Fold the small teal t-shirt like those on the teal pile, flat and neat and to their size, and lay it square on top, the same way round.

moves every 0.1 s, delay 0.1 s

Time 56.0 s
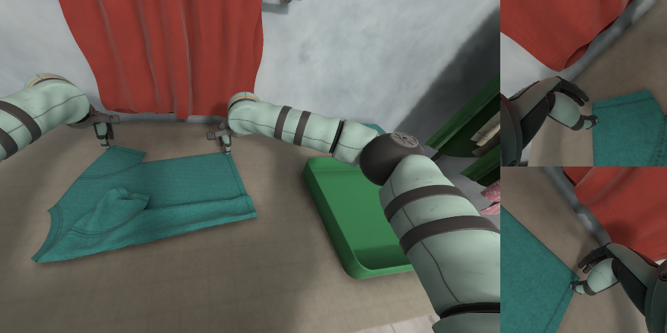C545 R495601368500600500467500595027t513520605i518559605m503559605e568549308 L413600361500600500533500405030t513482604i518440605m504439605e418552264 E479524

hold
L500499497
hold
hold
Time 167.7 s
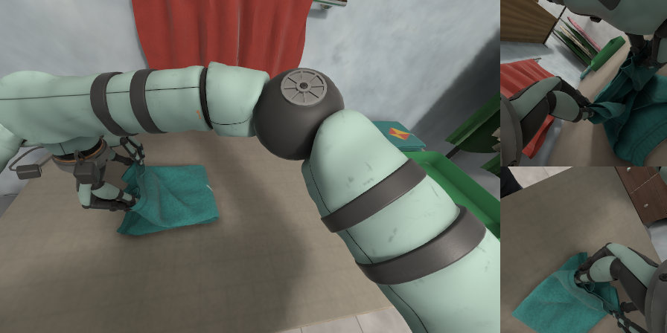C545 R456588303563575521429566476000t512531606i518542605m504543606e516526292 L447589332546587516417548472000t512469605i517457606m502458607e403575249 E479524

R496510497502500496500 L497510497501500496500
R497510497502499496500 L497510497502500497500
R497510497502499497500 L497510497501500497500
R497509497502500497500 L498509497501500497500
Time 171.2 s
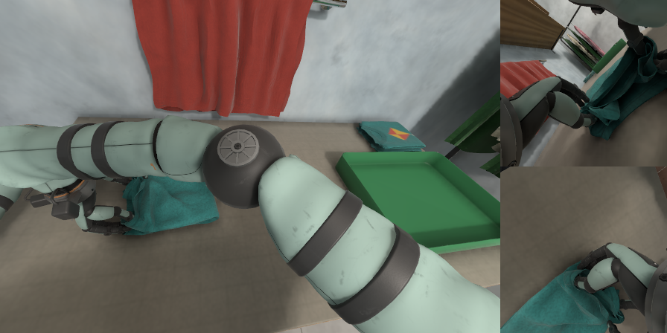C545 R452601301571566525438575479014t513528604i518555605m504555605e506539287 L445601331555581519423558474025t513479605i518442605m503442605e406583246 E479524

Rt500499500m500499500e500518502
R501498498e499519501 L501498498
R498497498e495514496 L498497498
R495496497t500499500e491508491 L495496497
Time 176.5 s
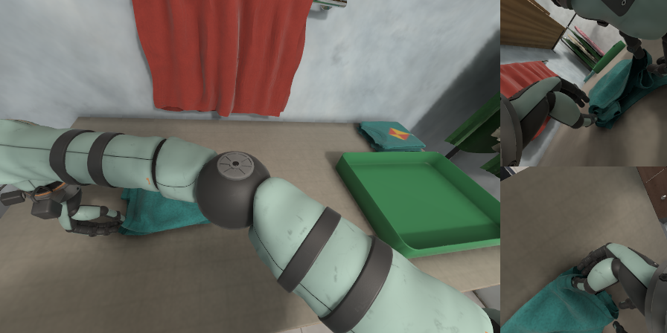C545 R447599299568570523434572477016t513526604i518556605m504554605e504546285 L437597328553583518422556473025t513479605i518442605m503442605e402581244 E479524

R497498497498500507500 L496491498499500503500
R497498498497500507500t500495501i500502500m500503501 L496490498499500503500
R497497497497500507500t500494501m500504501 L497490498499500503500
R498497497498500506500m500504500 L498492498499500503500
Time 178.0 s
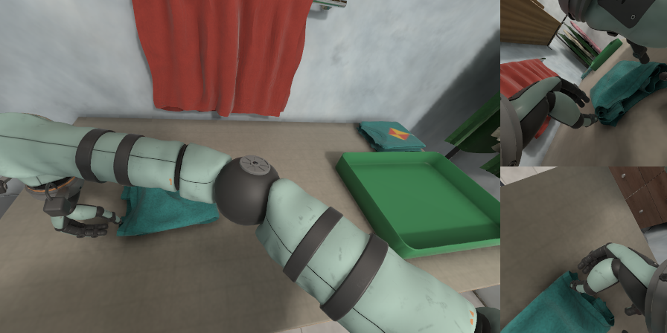C545 R444599298557580519424560474025t512521605i518558605m504558605e508552289 L434593327548586516418550472025t513479605i518442605m503442605e399576245 E479524

Re494523489
R501498498500500501500e495517490 L501496498500500501500
R499496497499500502500 L501493498500499502500
R498493497499500504500 L501490498499498502500
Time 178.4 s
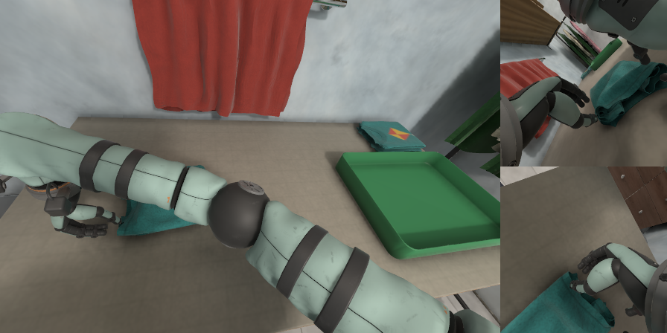C545 R443599297556581519424559473025t512521605i518558605m504558605e507561286 L434592327547587516418550471025t513479605i518442605m503442605e399576244 E479524

R498492496499500505500 L501490498499498502500
R498492497499500505500 L501489498499498503500
R498491497498500506500 L501488498499497503500
R500490498498500506500 L500488497499497503500
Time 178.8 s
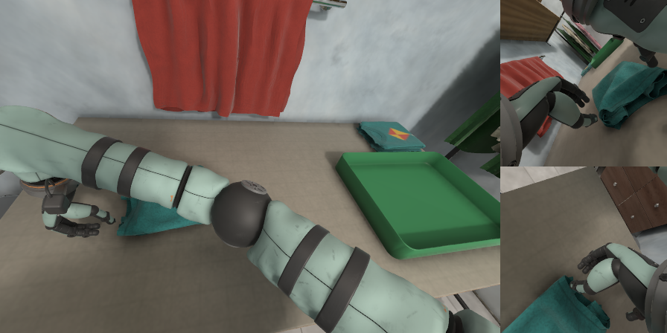C545 R441596296549586517419551472025t512521605i518558605m504558605e508562287 L433588327542589516417545467025t513479605i518442605m503442605e396574243 E479524

R502489499498501506500 L500488497499497503500
R504486499498502506500 L500489497499496503500
R507484499498503507500 L500491497499495502500
R510482500498505507500 L500493496499495502500
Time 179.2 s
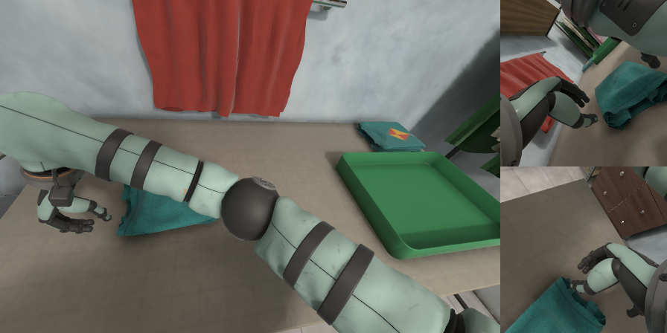C545 R442591296540591513414542473025t512521605i518558605m504558605e513563291 L433584326538591517418542461025t513479605i518442605m503442605e394572241 E479524

R512481501498507506500 L500494495499494503500
R514482501498509506500e516506510 L500495493499493503500
R516485500498509507500e517511509 L500496492499493502500
R517488501498509507500e519512509 L501496490499492502500
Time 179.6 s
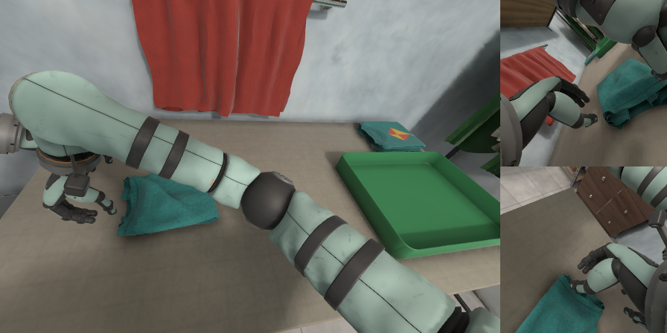C545 R446584296533594507408534482025t512521605i518558605m504558605e518564295 L432583324533593519420538454025t513479605i518442605m503442605e391571238 E479524

R518492502499510507500 L502495488498490502500
R521495503499511508500 L502496487498490502500
R524495504499511508500 L502496486498489502500
R527496504500512507500 L503496485499489502500
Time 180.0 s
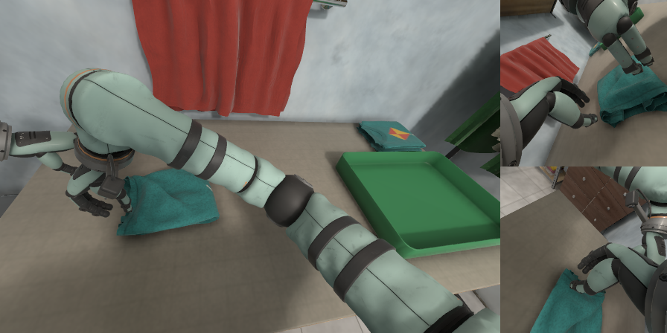C545 R454582297522598501402522496025t512521605i518558605m504558605e528569299 L432581319527594521427534441025t513479605i518442605m503442605e386570231 E479524

R529497504500512507500 L504497484499489502500
R530497504500512508500e533516503 L504497484498489501500
R531497505501513508500e533516501 L504498484498489501500
R531497505501512507500e532514500 L505498485499489501500
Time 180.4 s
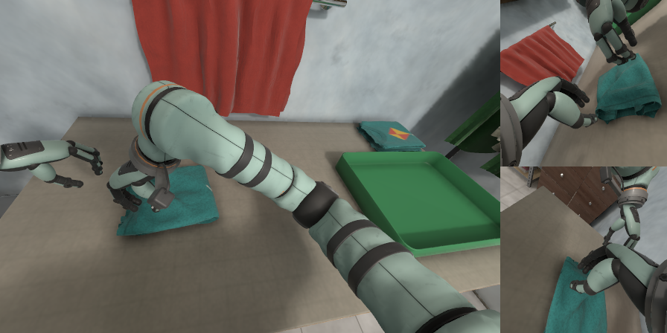C545 R468581300508600499402508517025t512521605i518558605m504558605e547577302 L433581312520595524439531427025t513479605i518442605m503442605e380566221 E479524

R530498504501512506500e531513499 L505498485499490501500
R528499503501511506500 L505498485498491501500
R527499503502510506500 L506500485498491501500
R525500502502510505500 L506501486499491501500
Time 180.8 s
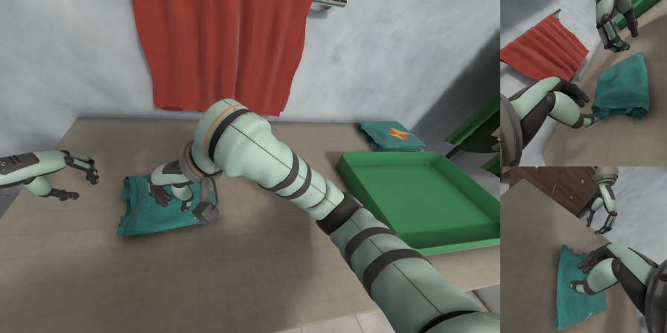C545 R480581302498600501406497534025t512521605i518558605m504558605e561582301 L435581305515596524450528418025t513479605i518442605m503442605e377563216 E479524

R524501502502510505500 L506502485499491501500
R523502502502509504500e522514490 L506503485499491500500
R522503501502509504500e521515489 L507503485499492500500
R521504501503509504500 L507504485499492501500
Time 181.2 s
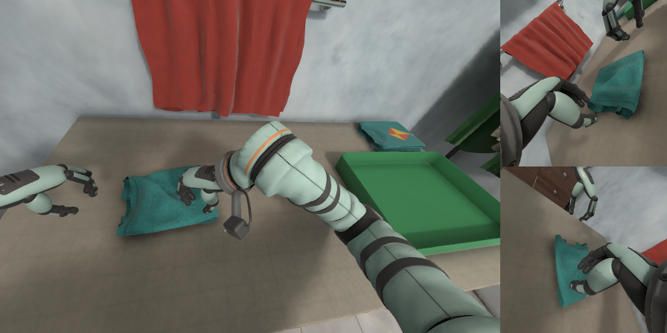C545 R488582303491600504411490545025t512521605i518558605m504558605e569585299 L437583300511596525460528412025t513479605i518442605m503442605e376562213 E479524

R521505501503508504500 L507505486499492500500
R520505501502507503500 L507504486499493500500
R518506501502507503500 L507504486499494501500
R517505501502506503500 L506505487499494501500
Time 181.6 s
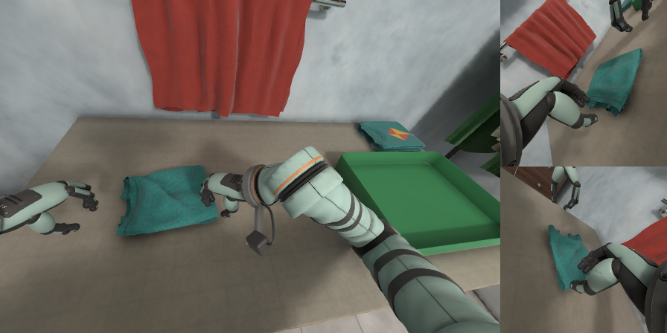C545 R497585304486599509418483555025t512521605i518558605m504558605e579590294 L439585294508597525471526408025t513479605i518442605m503442605e376562211 E479524

R516505500502506503500e512514485 L506505487499494500500
R514506500502506502500e510514485 L507505488499495500500
R501499499500500500500 L501498500500500500500
L498495505
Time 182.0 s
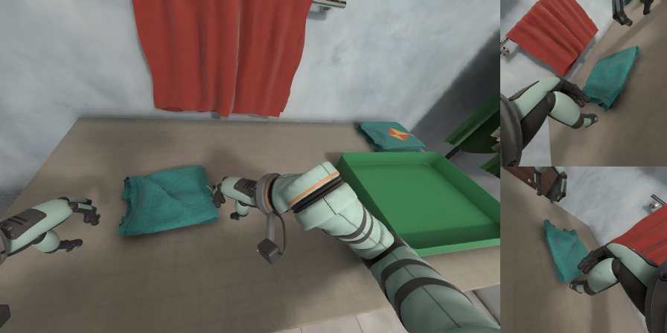C545 R501586304484598512422480559025t512521605i518558605m504558605e584594289 L442588289506597524477525406025t513479605i518442605m503442605e376564211 E479524

hold
hold
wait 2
Re503497501
Re506493503
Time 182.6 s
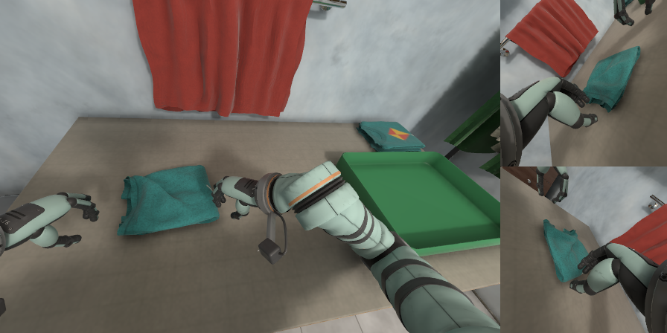C545 R501586304484598512422480559025t512521605i518558605m504558605e585593290 L441587291506597525476525406025t513479605i518442605m503442605e376563211 E479524

Re506491504
hold
hold
hold
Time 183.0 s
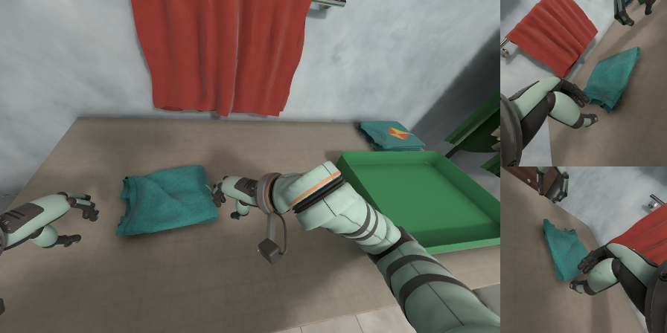C545 R501586304484598513422479559025t512521605i518558605m504558605e586591291 L441587291506597525476525406025t513479605i518442605m503442605e376563211 E479524

hold
hold
B496504500
B487513500
B479522499
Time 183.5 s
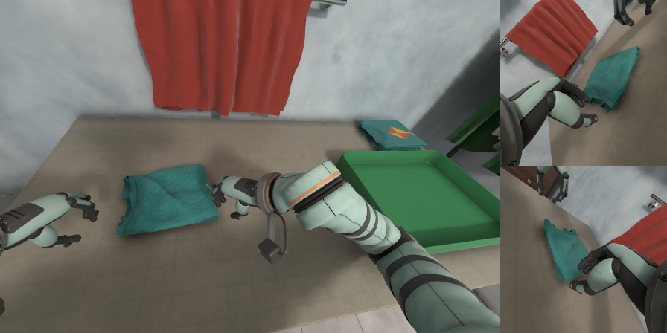C546 R501586303483598512422480559025t512521605i518558605m504558605e585590289 L440587290506597524476525406025t513479605i518442605m503442605e375562209 E479524

B478523499
B485515500
hold
hold
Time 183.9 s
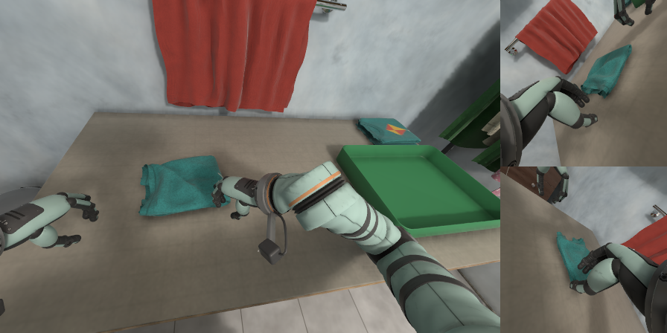C545 R501586305484598513422479559025t512521605i518558605m504558605e587591293 L441587292507597525476526406025t513479605i518442605m503442605e377564213 E479524

hold
hold
hold
hold
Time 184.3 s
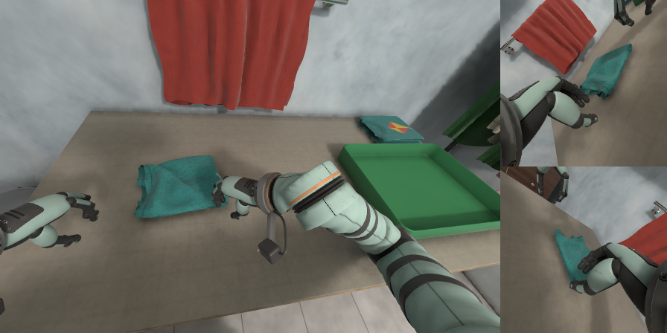C545 R501586304484598512422479559025t512521605i518558605m504558605e586591290 L441587290506597525476525406025t513479605i518442605m503442605e376563211 E479524

hold
hold
Re506491503
Re518472510
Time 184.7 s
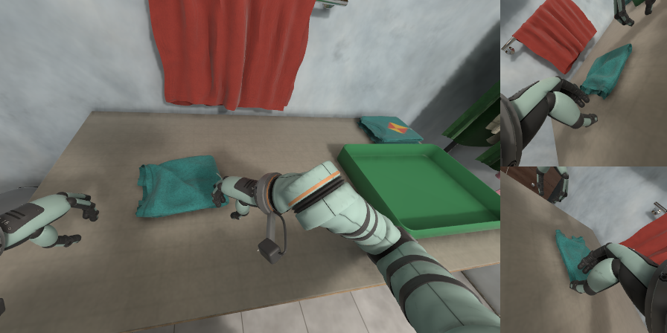C545 R501586304484598512422480559025t512521605i518558605m504558605e586591290 L441587291506597525476525406025t513479605i518442605m503442605e376563211 E479524

Re523458512
Re522454511
R500498499e518454508
Re513455506
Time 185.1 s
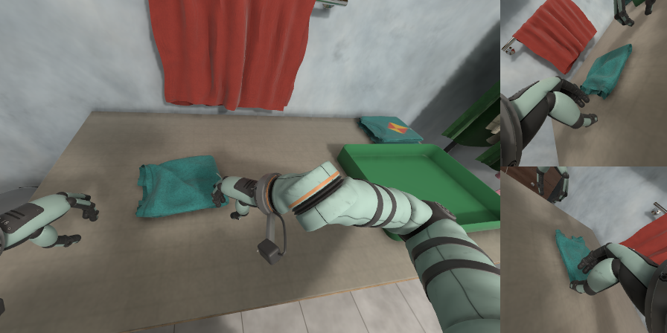C545 R501586304484598513422480559025t512521605i518558605m504558605e595574295 L441587291506597525476525406025t513479605i518442605m503442605e376563211 E479524

Re510460504
R501498499
hold
hold
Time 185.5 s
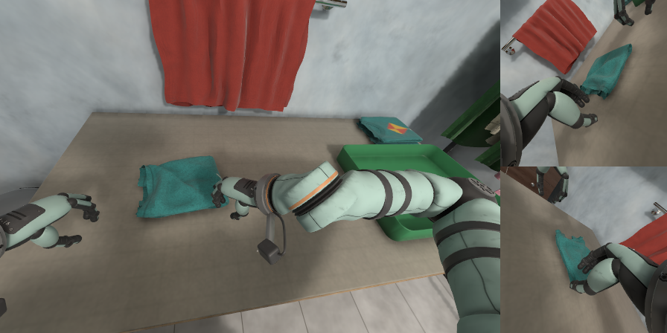C545 R501586304484598512422479559025t512521605i518558605m504558605e599559297 L441587291506597525476525406025t513479605i518442605m503442605e376563211 E479524

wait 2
Lt502499500i500497501
Lt521489498i501487501m500491502
Lt539473489i503461494m500470503
Lt541457475i504447482m500445492
Lt523448464i504452476m500446485
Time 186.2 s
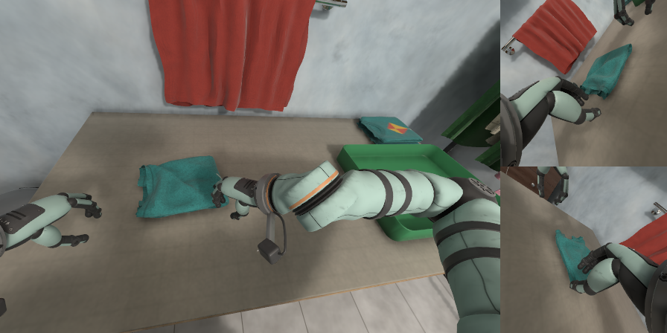C545 R501586304484598512422480559025t512521605i518558605m504558605e599559297 L441587291506597525476525406028t531471604i519429606m503432608e376563211 E479524

Lt500455466i502475484m501460481
Lt490471478
Li500495495m500491492
Lt493495498m500495494
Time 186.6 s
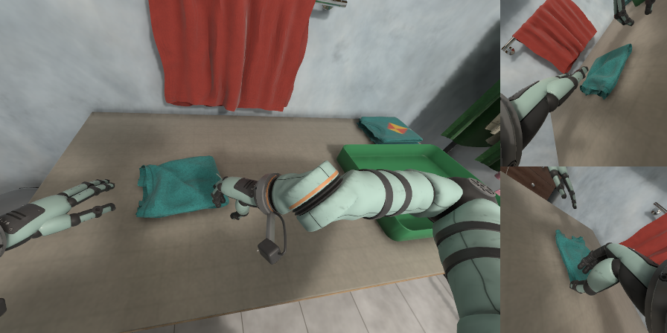C545 R501586304484598512422480559025t512521605i518558605m504558605e599559297 L441587291506597525476525406024t552416564i522384586m504375590e376563211 E479524

Rt503501500i500503500
Rt521510499i501516501m500509502 Lt497499500
Rt539527489i502538494m500528503 Lt501500500m500499499
Rt541543475i504552483m500555493 Lt499500500
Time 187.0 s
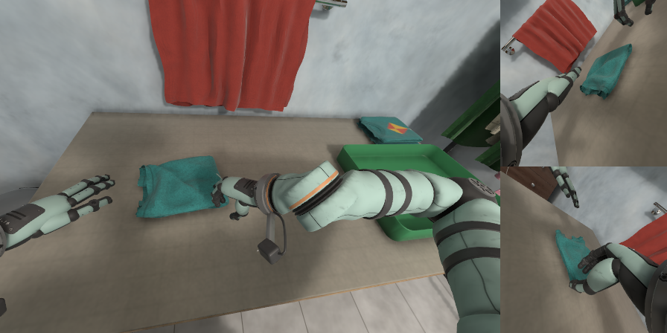C545 R501586304484598512422480559028t523524605i518566606m504562606e599559297 L441587291506597525476525406025t547413563i522380582m504372586e376563211 E479524

Rt523552464i503543480m500554485
Rt498546465i502524485m500540481 Lt499499500
Rt489530477i501510491m500519486
Rt490513491i501506494m500509492 Lt499499500
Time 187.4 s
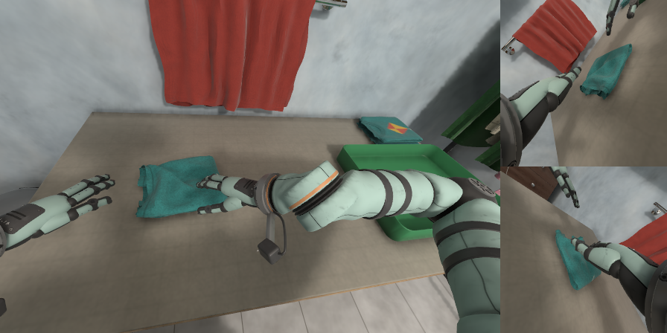C545 R501586304484598512422480559030t559573573i521613589m503618596e599559297 L441587291506597525476525406025t547413563i522380582m504371585e376563211 E479524

Rt494504497i501505494m500506494 Lt500500499
R502499500t497502500 L502499500
R504501502501501501500i500502498 L505501501501499500500
R505504505502502502500 L508503502501498500500t499499500
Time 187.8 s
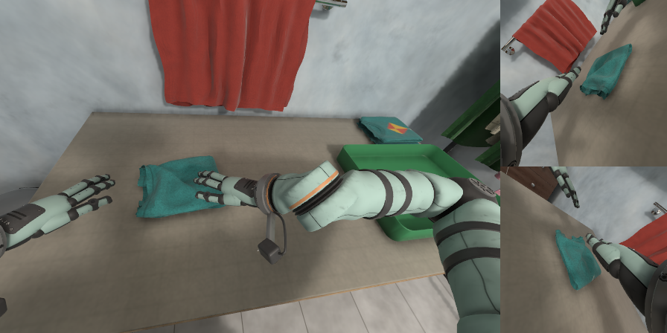C545 R501586304484598512422480559025t547587563i522619582m503628587e600559297 L441587291506597525476525406025t548413562i522380582m504371585e376563211 E479524

R506506506502502502500 L510505503501498500500t500500501
R507507507501502502500 L511506503501498500500t500500501
R507508507501503502500 L511508503501497500500
R507510507502503502500 L511509503502497499500t501500500
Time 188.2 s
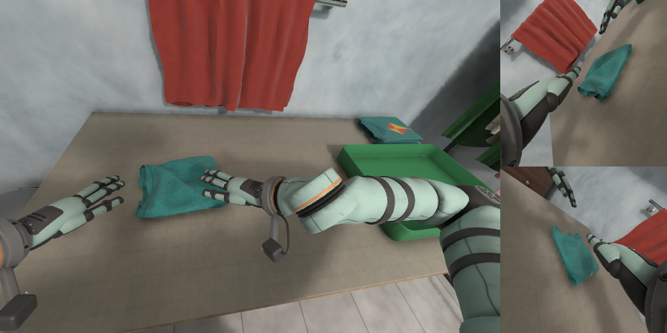C545 R504590308481597515425476561025t547587562i522621581m503629586e604562293 L445590293505596526479527406025t547413563i522380582m504371585e379570217 E479524

R508511506502502502500 L510511503
R507512506502502502500 L509512503501498500500
R506514506502502501500e506507494 L509513502501498500500
R505515504501502501500 L508514502501499500500t499499500
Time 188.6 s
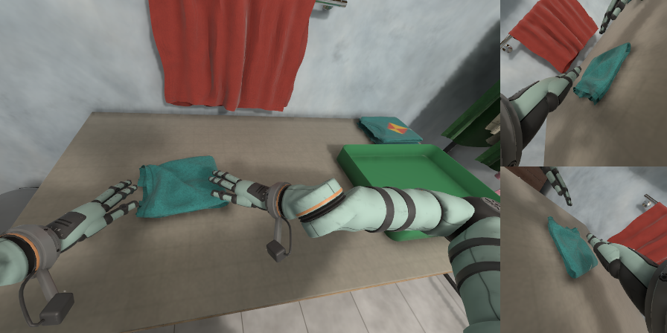C545 R507595311479596519428472563025t547587562i522620581m503629586e608565290 L449596295505596528483529406025t548413562i522380581m504371585e383577220 E479524

R505515503 L505514501501499500500
R504514502 L504514500
R503514501 L503514500
R502515501 L502514500
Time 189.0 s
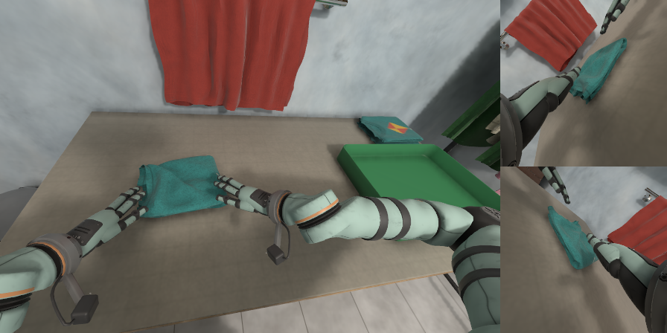C545 R508602313478596519429471564025t547587562i522620581m503629586e609567287 L452602295505595529484530406025t547413562i522380581m504371585e385582220 E479524

R501514500 L501513500
R501513499 L501512499
R501512499 L500511499
R501508499 L500508499
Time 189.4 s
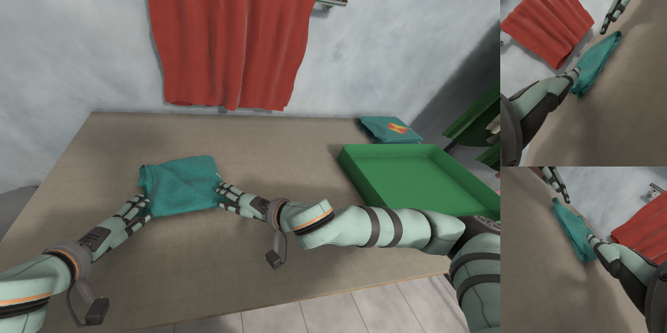C545 R509609313478596519429471564025t547587562i522620581m503629586e610573285 L452609295505595529484530406025t547413562i522380581m504371585e386587217 E479524

hold
R500499499
hold
hold
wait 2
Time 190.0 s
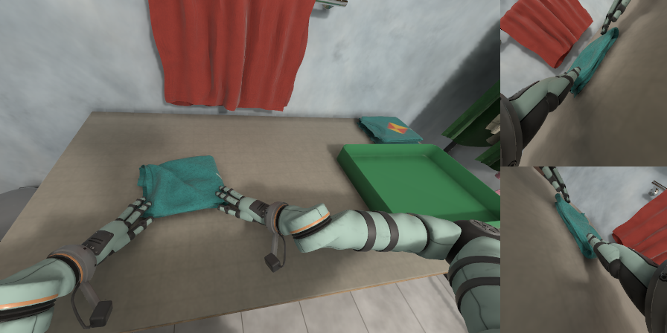C545 R509611313478596519429471564025t547587562i522620581m503629586e610573285 L452611295505595529484530406025t547413562i522380581m504371585e387587217 E479524

R499498499 L499498499
R498498500
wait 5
R500499499 L500499500
R500502499 L500502499
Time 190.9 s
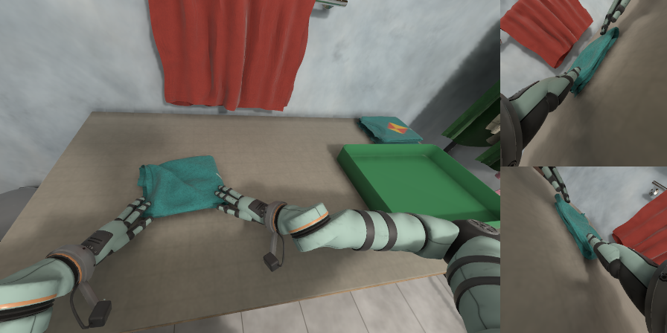C545 R509611313478596520429471564025t547587562i522620581m503629586e609574285 L452611295505595529484530406025t547413562i522380581m504371585e386587217 E479524

R501507499 L500506499
R501509498 L500509498
R500509498 L500509498
R500509499 L500509499
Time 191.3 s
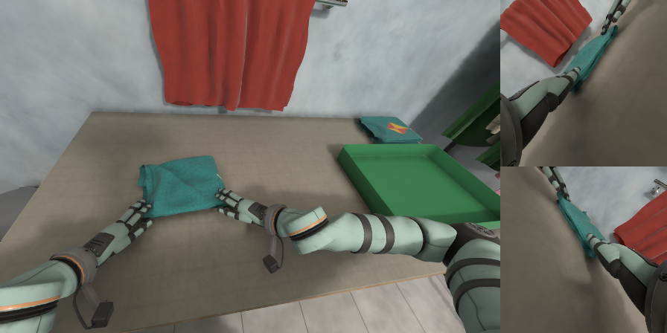C545 R509614313478596519429471564025t547587562i522620581m503629586e610575284 L452614295505595529484530406025t547413562i522380581m504371585e387588215 E479524

R501508499 L500509499
R501507498 L500506498
R501505498500501500500 L500500499
R500502500m500497503 L500499500
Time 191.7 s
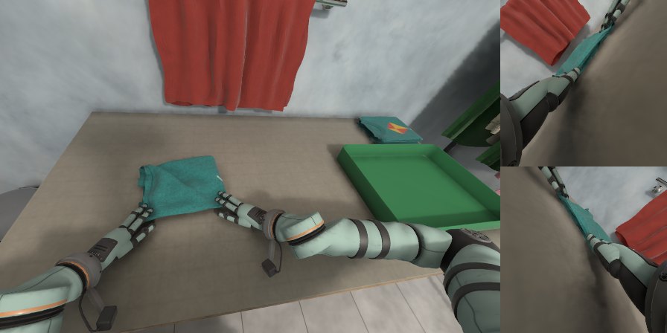C545 R509618313478595520429470564027t547587562i522622580m504631583e610579282 L452618295505595530484530406025t547413562i522379580m504371585e388591214 E479524

R500501500m500497504 L500501500i500501501
Ri500497503m500496505 L500502499
R501502499m500496506 Li500501502m500501502
Ri500497504m500495506 L500501499
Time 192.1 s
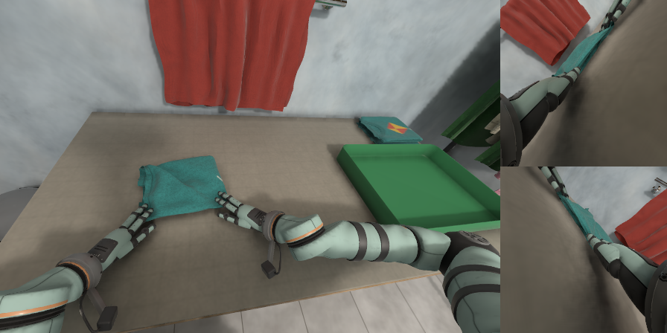C545 R509618313477595521430469564027t547587562i522622579m504631583e610579282 L452618295505595530484530406026t547413562i522378580m504370584e388591214 E479524

R501502500499500499500i500496504m500494507 L500502499i500502503m500502503
Ri500496505 Li500503503
Ri500495505m499494507 Lm500503504
R500502499m499493507
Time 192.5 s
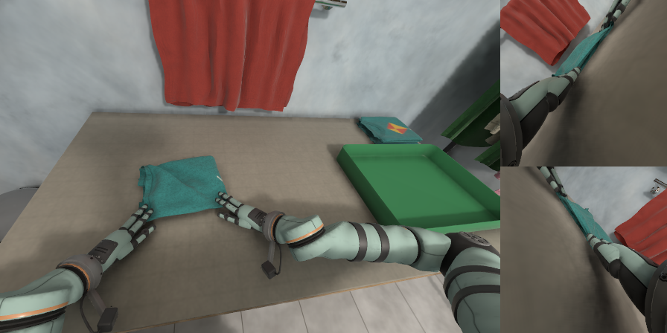C545 R509618313477595521430469564027t547587562i523622579m504631583e610579282 L452619295505595530484531406026t547413562i522378580m504369584e388591213 E479524

Rm499493508 Li500503503m500504504
Ri500495505m499492508 Li500504504
hold
Ri500495506m499492509
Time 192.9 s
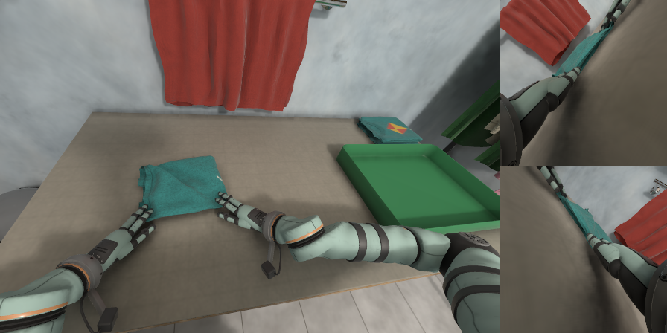C545 R509618313477595521430468564026t547587562i523621580m504630584e610580282 L452619295505595531484531406026t547413562i522379580m504370584e388591213 E479524

Li500504504m500504504
Rm499492509 Li500504505
Ri500495506m499491509
Lm500504504
Lm500504505
Ri500495506m500491509 Li500504505m500504505
hold
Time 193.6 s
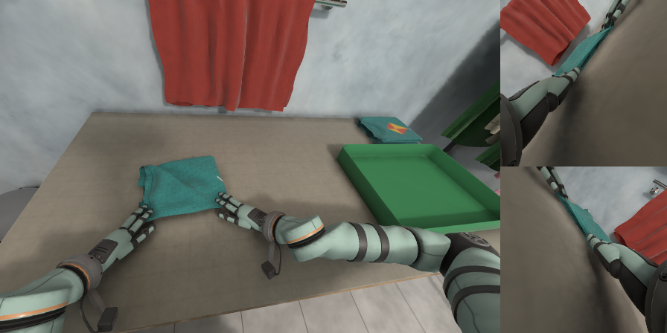C545 R509618313477595522430468564026t547587562i522621581m503630585e610580282 L452618295505595531484531406026t547413562i522379580m504371585e388591213 E479524

Li500505505m500505505
Rm500490510
Ri500495504
Ri500495504
Ri500495504
Ri500494504
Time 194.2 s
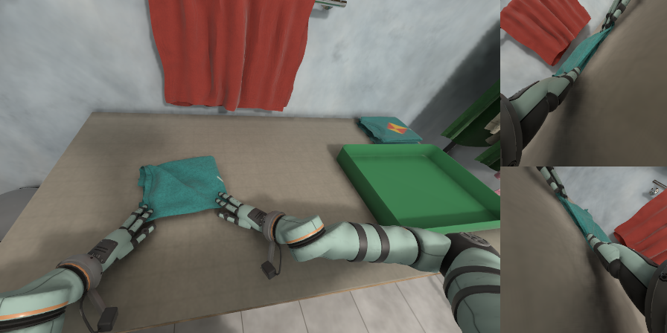C545 R509618313476595522430468564025t547587562i522620583m504629586e610580282 L452618295505595531484531406025t547413562i522379581m504371585e388591214 E479524

Lm500504505
Ri500496502 Li500505505
Ri500497501
hold
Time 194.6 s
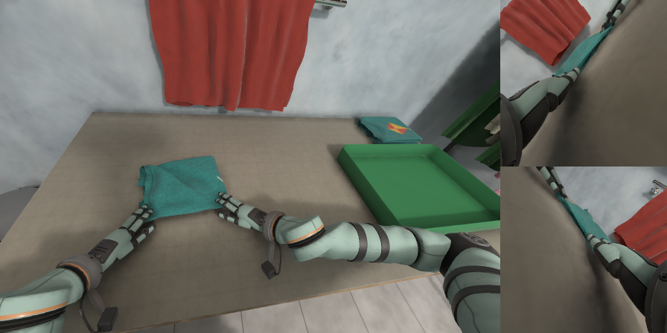C545 R509618313476595522430468564025t547587562i522620580m504629585e610580282 L452618295505595531484531406025t547413562i522380581m504371586e388591213 E479524

Ri500497503
hold
Ri500498504
Ri500497504 Li500504505
Ri500496505
hold
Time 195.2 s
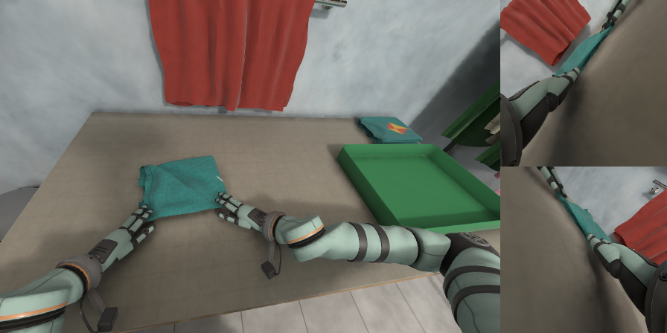C545 R509618313476595522430468564025t547587562i522620581m504629585e610580282 L452618295505595531484531406025t547413562i522379581m504371586e388591213 E479524

Ri500496505m500490510
Lm499505505
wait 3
Rm500489510
Ri500497504 Lm500504504
Li501504504
hold
hold
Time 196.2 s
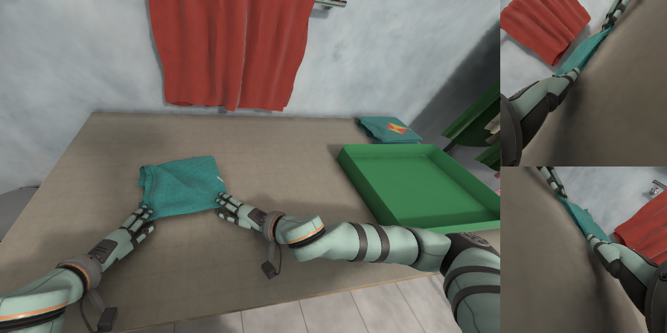C545 R509618313476595522430468564025t547587562i522620582m504629585e610580282 L452618295505595531484531406025t547413562i523380582m504371586e388591213 E479524

hold
R501498500i501497503m500490510 L500497500
R501493500 L500491500
R500489500497500497500i500498502 L500486501498500501500
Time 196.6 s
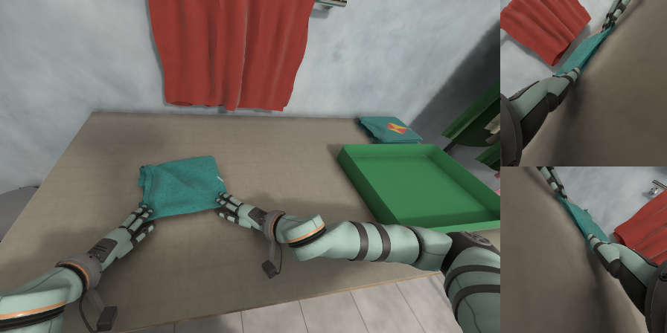C545 R509617313477595521430468564023t547587562i523619583m504627588e610579282 L452617295505595530484531406023t547413562i523381583m504373587e388591214 E479524

R500485500i500499500 L501483501498500500500
R500483501i500501498m500496504 L502483501498500500500i500499499m500498498
R499484503i500502497m500500501 L503483502i499497497m500496497
R498486505i500503497m500505495 L506485502i499496496m500496496
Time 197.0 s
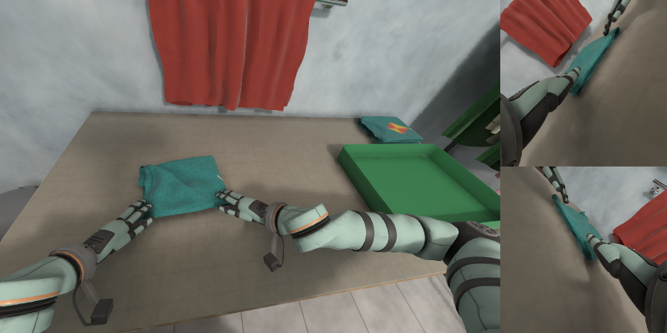C545 R509611314479596519429471564019t547587563i523618584m504620595e610574285 L452611296505596528484528405022t547413562i523383585m503374589e387588217 E479524

R497487508m500505495 L510487503m500498498
R495488513m500505495 L515489504
R494491517m500505494 L519492505
R494496518 L519496505
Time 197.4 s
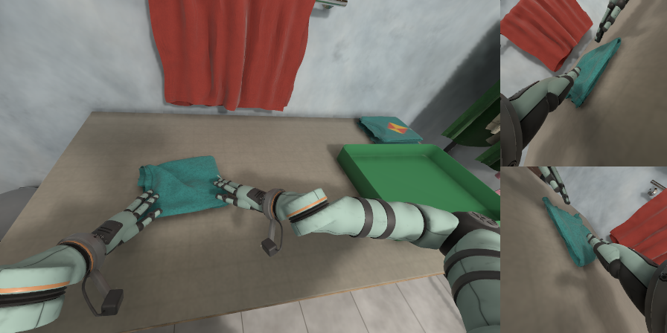C545 R507606319479596519429472565023t547587563i523621581m504624591e608571288 L457606298505596528484528405025t547413562i522379581m503371586e389587223 E479524

R494500516m500503496 L517500504
R495503513500500500500 L515504503
R496505511 L514505502
R496506509 L512506501
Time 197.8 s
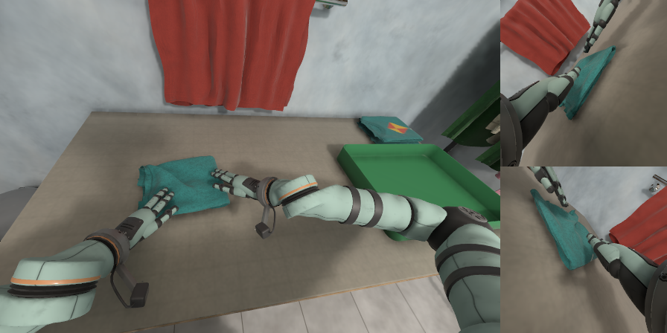C545 R505607326479596519429472565023t546587563i523621581m504626590e604572290 L465607300505596528484528405025t547413562i522379581m503371586e397592230 E479524

R497506507 L509506501
R498504504 L506504500
hold
hold
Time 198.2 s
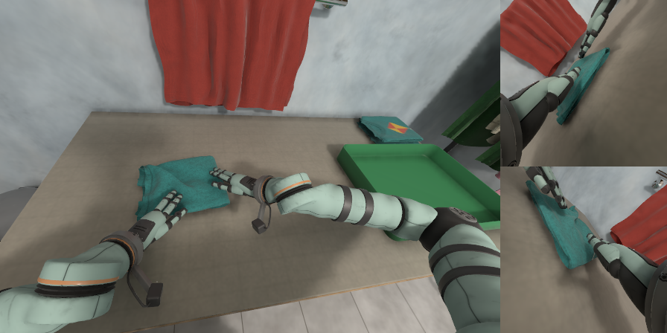C545 R504609329479596519429472565023t546587563i523621581m504626590e603573291 L468609300505596528484528405025t547413562i522379581m503371586e399594231 E479524

hold
Le493488505
Le486473512
Le485465515
Le487462515
